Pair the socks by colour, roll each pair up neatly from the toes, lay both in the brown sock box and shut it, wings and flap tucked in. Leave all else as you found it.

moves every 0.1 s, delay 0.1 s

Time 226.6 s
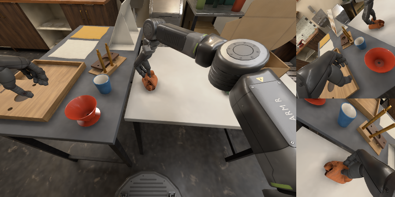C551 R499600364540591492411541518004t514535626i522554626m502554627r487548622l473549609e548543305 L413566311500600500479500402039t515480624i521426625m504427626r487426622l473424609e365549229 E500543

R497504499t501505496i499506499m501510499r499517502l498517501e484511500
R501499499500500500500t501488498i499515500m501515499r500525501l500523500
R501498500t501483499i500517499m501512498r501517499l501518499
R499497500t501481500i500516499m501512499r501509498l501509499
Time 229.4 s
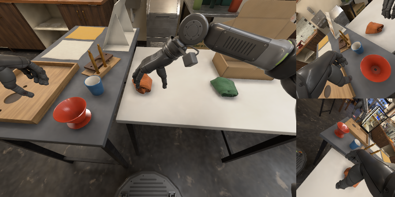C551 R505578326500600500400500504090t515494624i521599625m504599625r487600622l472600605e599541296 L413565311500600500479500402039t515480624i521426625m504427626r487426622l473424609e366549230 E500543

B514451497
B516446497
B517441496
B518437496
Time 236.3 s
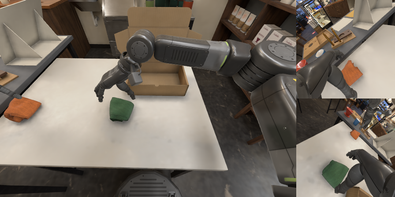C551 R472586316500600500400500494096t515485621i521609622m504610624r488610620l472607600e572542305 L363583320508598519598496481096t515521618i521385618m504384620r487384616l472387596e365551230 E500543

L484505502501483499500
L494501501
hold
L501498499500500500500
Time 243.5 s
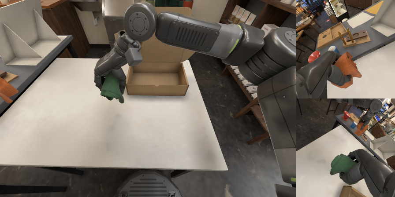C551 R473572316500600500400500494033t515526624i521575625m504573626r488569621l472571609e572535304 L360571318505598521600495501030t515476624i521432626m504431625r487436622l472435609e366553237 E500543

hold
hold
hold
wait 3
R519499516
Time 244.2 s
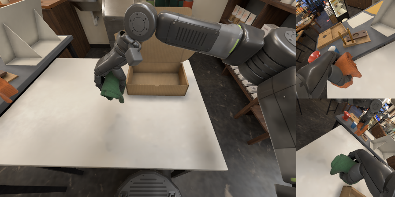C551 R473572316500600500400500494033t515526624i521575625m504573626r488569621l472571609e572535304 L360571318505598521600495501030t515476624i521432626m504431625r487436622l472435609e366553237 E500543

R537499534500501500500e521506497
R548499544500503500500
R548498543
R546499542500502500500
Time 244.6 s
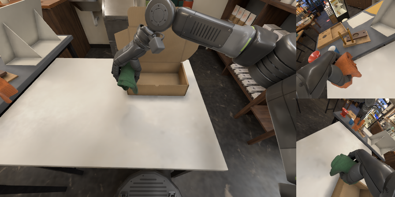C551 R491572334500600500400500496033t516526624i521575625m504573626r488569621l472571609e581538302 L360570318505598521600495501030t515476624i521432626m504431625r487436622l472435609e366553237 E500543

R545498542501502500500
R546499542501502500500e509503498
R547499542500502500500e506501498
R544501540500502500500
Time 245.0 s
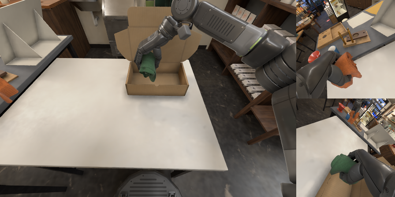C551 R507572349500600500400500499033t516526624i521575625m504573626r488569621l472571609e586541301 L360571318505598521600495501030t515476624i521432626m504431625r487436622l472435609e366553237 E500543

R539505537500502500500 L503498499
R531513530501502499500 L510498501499507501500
R523523523 L518498502499515502500
R513533514 L522498503499519503500
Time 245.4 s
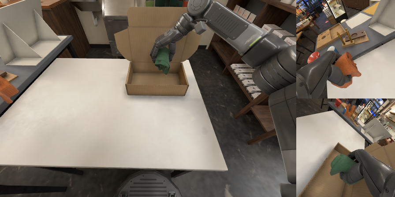C551 R520577362500600500400500501033t516526624i521575625m504573626r488569621l472571609e585544302 L364571318506598519600496491030t515476624i521432626m504431625r487436622l472435609e366553237 E500543

R507540508 L523498503498520503500
R504541504e501519500 L523498503498519503500
R505539503e502517499 L523498503498519502500
R507534501e504516498 L524498503499520502500
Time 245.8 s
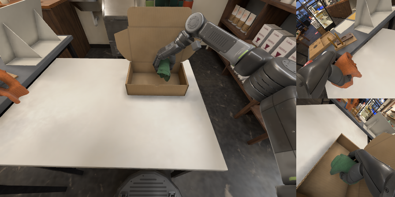C551 R522594365500600500400500501033t516526624i521575625m504573626r488569621l472571609e585552302 L373570320506599515594499465030t515476624i521432626m504431625r487436622l472435609e366553236 E500543

R510530499e505516498 L524498502498520502500
R510526498e505514497 L524499502498519503500
R509523499t500500501m500501500e504512497 L524498503498519503500
R505513499t499494501i500504501m500505500r500505501l500504501 L523499504499520502500e500498501
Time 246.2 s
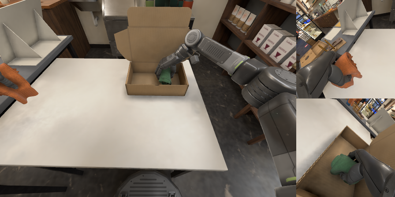C551 R526606365500600500400500501033t515526624i521575625m504573626r488569621l472571609e587558301 L382571321506599510580501441030t515476624i521432626m504431625r487436622l472435609e366553236 E500543

R503503499t499484501i500511501m500513500r500514501l500513501 L523499504499520502500e500498501
R501497499t500478500i500515500m500517500r500517501l500520499 L523498503499519502500e500498502
R502498499t500481499i500512499r500514500 L524498502498519503500
R502497499r500511499l501507498 L524498503498519503500
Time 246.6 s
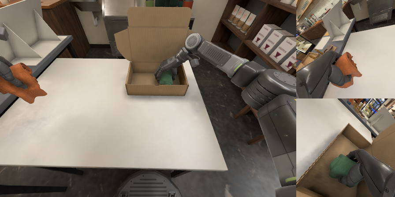C551 R526607365500600500400500501068t515506625i521589625m504589626r488586623l472590609e587558301 L391570323505600506561502421030t515476624i521432626m504431625r487436622l472435609e366552237 E500543

R502497499m500503500l500504499 L524499503498519502500
R502497499t500499500i500501500 L523498503498519502500
L523498503498520502500
L523498503499520502500
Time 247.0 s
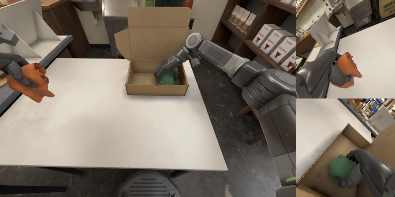C551 R527606365500600500400500501075t515502624i521592625m504592626r488592622l472593608e588558301 L400570324503600502537501407030t515476624i521432626m504431625r487436622l472435609e367553240 E500543

R502498499 L523499504499519502500
R502497499 L523498504499519502500
R502494499 L522498505500519501500
R501477496 L521498505500519500500
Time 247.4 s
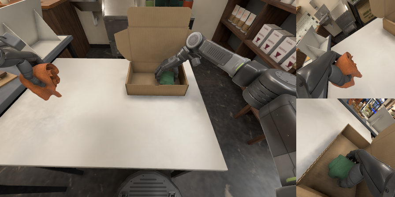C551 R527605365500600500400500501075t515502624i521592625m504592626r488592622l473592608e588558300 L409570326500600500510500401030t515476624i521432626m504431625r487436622l472435609e368554244 E500543

R500458494 L521499506500520500500
R501448493500501501500 L521498506500520500500
R503451492500503501500e507476497 L520499506500519500500
R507456492501508501500e515477493 L521499506500519500500
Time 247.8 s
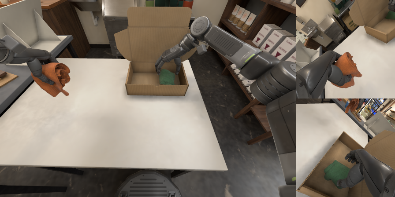C551 R527587363499600500400499503075t515502624i521592625m504592626r488592622l473592608e591550300 L417570329500600500483500402030t515476624i521432626m504431625r487436622l472435609e369556250 E500543

R512460492501512502500 L521499507500520500500
R517467491502517503500 L521498507500520500500
R521471491503521504500 L521498507501519500500
R524475490503524504500 L521498506501519500500
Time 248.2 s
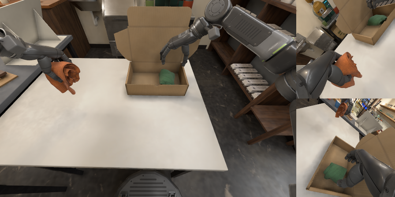C551 R534572360496600505405495529075t515502624i521592625m504592626r488592622l473592608e602543293 L426570333500600500453500412030t515476624i521432626m504431625r487436622l472435609e372558256 E500543

R525476490503525504500 L520499506500520500500e509502518
R524478490503526504500 L520499507500520500500
R523478490504526504500 L520499507500519500500
R524478490504526504500e525489473 L521499506500519500500
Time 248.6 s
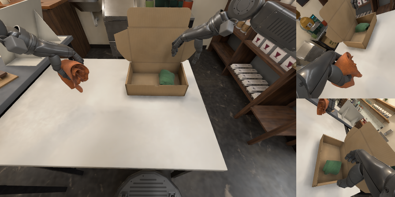C551 R544564357494599512422488561075t515502624i521592625m504592626r488592622l473592608e615540283 L434571336500600500431500428030t515476624i521432626m504431625r487436622l472435609e376560264 E500543

R524477491503526505500e521486474 L520498506500519500500
R524477491503526505500e517488477 L520499506501520500500
R524477490503526504500 L520499507501520500500
R523478490503526504500 L520499507500519500500
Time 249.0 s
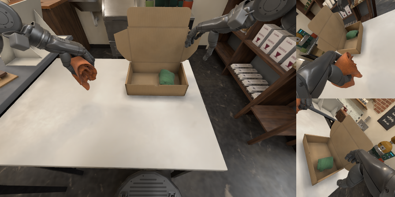C551 R552555354493598518446481582075t515502624i521592625m504592626r488592622l473592608e622535272 L441570339500600500415500447030t515476624i521432626m504431625r487436622l472435609e382561273 E500543

R523477491503526504500 L520498507500519500500
R523477491503526504500 L520499506500519500500
R522478491503524504500 L518499506500518500500
R514486493502515503500 L512499504500512500500
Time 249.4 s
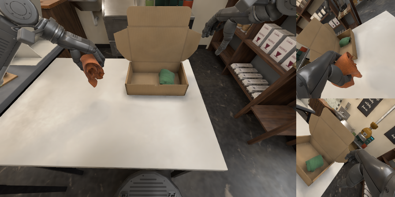C551 R563546350495597525483474595075t515502624i521592625m504592626r488592622l473592608e626532266 L450570342500600500403500474030t515476624i521432626m504431625r487436622l472435609e390561282 E500543

R505494496501506501500
hold
hold
hold
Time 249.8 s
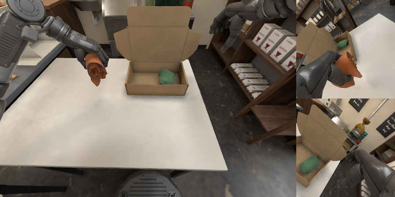C551 R563545350496596526485474595075t515502624i521592625m504592626r488592622l473592608e626532266 L450570342500600500403500476030t515476624i521432626m504431625r487436622l472435609e391561284 E500543

hold
hold
R499500499 L499499498
hold
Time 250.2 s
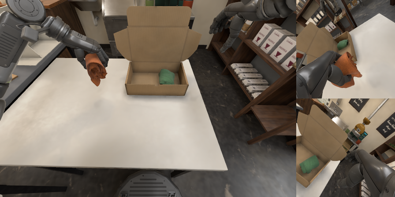C551 R563545350496596526485474595075t515502624i521592625m504592626r488592622l473592608e626532266 L450570342500600500403500476030t515476624i521432626m504431625r487436622l472435609e391561283 E500543

R499499499
hold
hold
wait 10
L523499508500503500500
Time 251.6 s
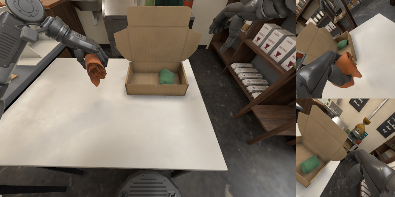C551 R563545350496597526485474595075t515502624i521592625m504592626r488592622l473592608e626532266 L450570342500600500403500476030t515476624i521432626m504431625r487436622l472435609e391561283 E500543

L546499518500507500500e534493528
L561499523500509501500
L561499523500508501500
L560500522501508500500
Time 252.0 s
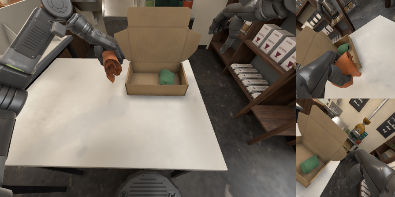C551 R563546350496597526485474595075t515502624i521592625m504592626r488592622l473592608e626532266 L471571350499600499401499486030t515476624i521432626m504431625r487436622l472435609e407558296 E500543

L558499522501508499500
L556500521501507499500
L554502521501507500500
L548509518501506500500
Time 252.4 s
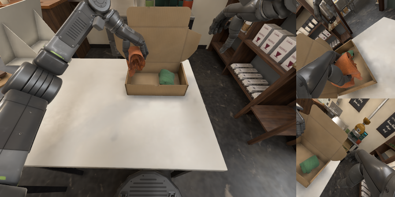C551 R563545350496597526485474595075t515502624i521592625m504592626r488592622l473592608e626532266 L494571360500600499400500497030t515476624i521432626m504431625r487436622l472435609e431554304 E500543

L537517515501505500500
L524528511501503500500
L513536507
L505542504e504519499
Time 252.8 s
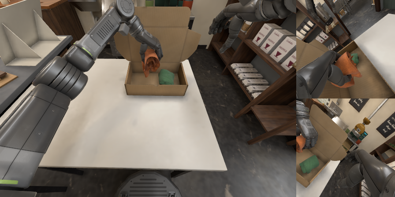C551 R563546350495597526485474595075t515502624i521592625m504592626r488592622l473592608e625532266 L506582365499600500400499502030t515476624i521432626m504431625r487436622l472435609e444555306 E500543

L499541502
L494536501
L490530500
L486525499
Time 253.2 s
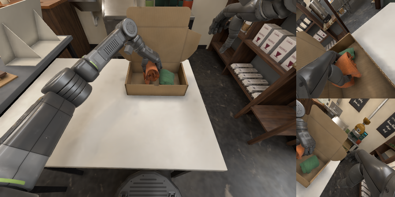C551 R563546350495597526485474595075t515502624i521592625m504592626r488592622l473592608e625532266 L505598366499600500400499501030t515476624i521432626m504431625r487436622l472435609e442563305 E500543

L484521499
L483518499
L486515499
L491508499t500505501i500495500m500495500r500494501l500494501
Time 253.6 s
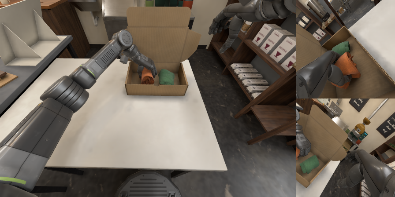C551 R563546350495597526485474595075t515502624i521592625m504592626r488592622l473592608e626532266 L498606366500600500400500501030t515476624i521432626m504431625r487436622l472435609e437568304 E500543

R499499499 L496502499t500515501i500484500m500485500r500481501l499483501
L498498499t500521500i500478500m500481500r500476500l499475499
Li500482500m500483500l499479497
L499497499i500490499r500488499l501488497
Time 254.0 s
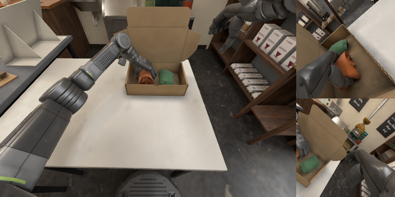C551 R563546350495597526485474595075t515502624i521592625m504592626r488592622l473592608e626532266 L498607366500600500400500501068t515494625i521411626m504412626r487414622l471410609e437569303 E500543

L499497499t500504500
L499497499
L499497499
hold
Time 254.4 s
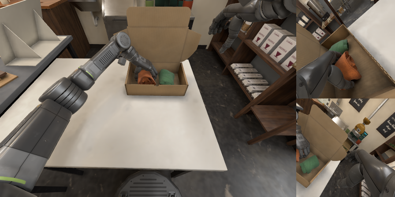C551 R563546350495597526485474595075t515502624i521592625m504592626r488592622l473592608e626532266 L498606366500600500400500501075t515499625i521408625m504408626r487408622l472406608e437569304 E500543

L499497499
hold
L498494498
L499479496
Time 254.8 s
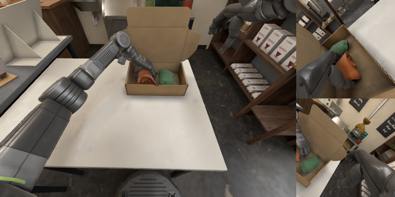C551 R563546350495597526485474595075t515502624i521592625m504592626r488592622l473592608e626532266 L498605366500600500400500501075t515499625i521408625m504408626r487408622l472406608e437568304 E500543

L499461493
L499452492e495477503
L498453492499498499500t500503500i500497500m500497500r500496500l500497499e495477503
L495459492498495498500t500507500i500493500m500492500r500492500l500494497e492482501
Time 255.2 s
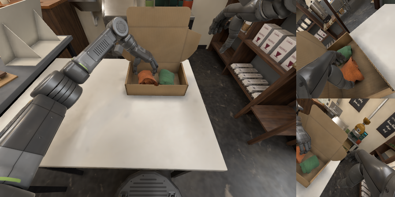C551 R563545350495597526485474595075t515502624i521592625m504592626r488592622l473592608e626532266 L498588364500600500400500501077t515499625i521407625m504408626r487407622l472406607e434560305 E500543

L492466492496491497500
L487473493495487496500
L484478493494483495500
L480484494494480495500
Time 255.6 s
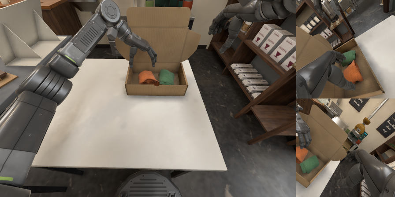C551 R563546350495597526485474595075t515502624i521592625m504592626r488592622l473592608e625532266 L493577361506600494402504483090t515506625i521401625m504401626r487400622l473404606e427558303 E500543

L479487494493478494500
L478489494493477494500
L478489493492477494500
L478488493492477494500
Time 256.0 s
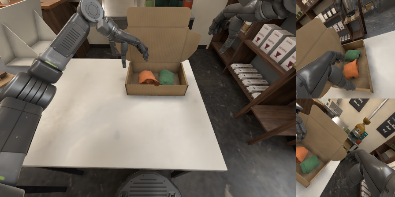C551 R563546350495597526485474595075t515502624i521592625m504592626r488592622l473592608e626532266 L486572359516598488412509453090t515506625i521401625m504401626r487400622l473403606e415561299 E500543

L478489493492477494500e471501486
L478489493493477494500
L479488493493477494500
L479488493492477494500
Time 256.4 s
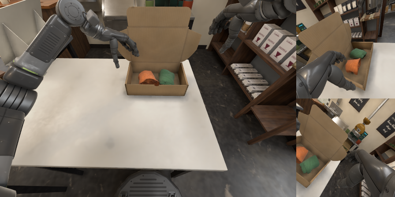C551 R563546350495597526485474595075t515502624i521592625m504592626r488592622l473592608e626532266 L477567356531594486437509423090t515506625i521401625m504401626r487400622l473403606e403562293 E500543

L479488493492478494500
L479489493493478494500
L478489493493477494500
L478489492492477493500
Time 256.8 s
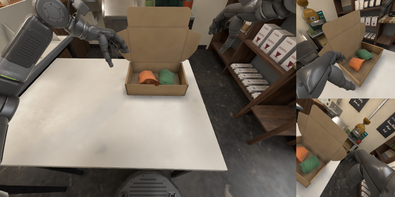C551 R563546350495597526485474595075t515502624i521592625m504592626r488592622l473592608e626532266 L469563354541590487461505408090t515506625i521401625m504401626r487400622l473403606e394561287 E500543

L480489492493479494500
L488493495495486496500
hold
L500499499
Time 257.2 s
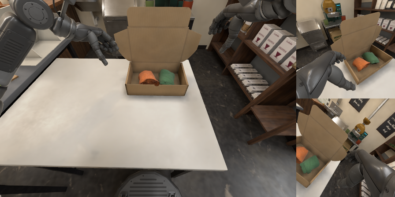C551 R563545350496596526485474595075t515502624i521592625m504592626r488592622l473592608e626532266 L465560352550586490481500402090t515506625i521401625m504401626r487400622l473403606e390560283 E500543

hold
hold
R480489508506500501500 L497500507502493494500
R461480519512500502500e481487522 L494501516504485488500
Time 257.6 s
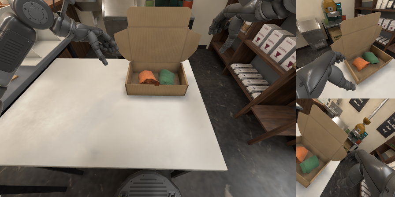C551 R560544352495596528485471595075t515502624i521592625m504592626r488592622l473592608e624531267 L464560353552585493484501401090t515506625i521401625m504401626r487400622l473403606e389561283 E500543

R450476525515500502500 L491503521504480484500
R450476526516500502500 L491502521504480483500
R451476525516500502500 L493502520504480483500
R454477527515500502500 L494502519505480483500e496513492
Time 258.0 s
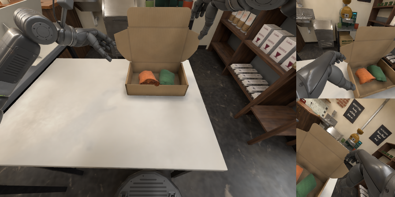C551 R540535363493588548486452586075t515502624i521592625m504592626r488592622l473592608e614526279 L462561363569571514513507401090t515506625i521401625m504401626r487400622l473403606e387567278 E500543

R460482532512500502500 L495502519505481484500
R465488540509500502500e463496527 L495503519504481484500
R472493547e462498525 L496503520504480483500
R478497549e461500523 L496502520504480483500
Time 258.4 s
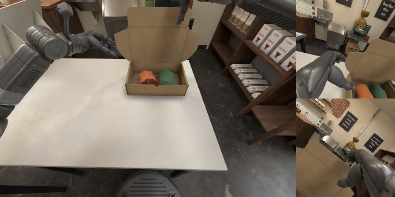C551 R525529380491581558487441580075t515502624i521592625m504592626r488592622l473592608e599524290 L460562372576553538541507409090t515506625i521401625m504401626r487400622l473403606e388574277 E500543

R488499533 L496502520504480483500
R497499512501500500500 L497502518504481485500
L499500510503487490500
R503498497
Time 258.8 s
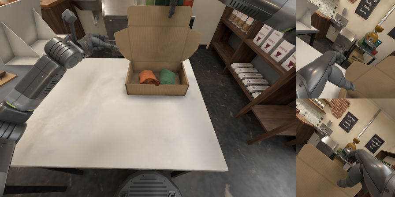C551 R522529388491580559487441579075t515502624i521592625m504592626r488592622l473592608e592524293 L458562380573535558562500422090t515506625i521401625m504401626r487400622l473403606e394582278 E500543

hold
L500500500
hold
hold
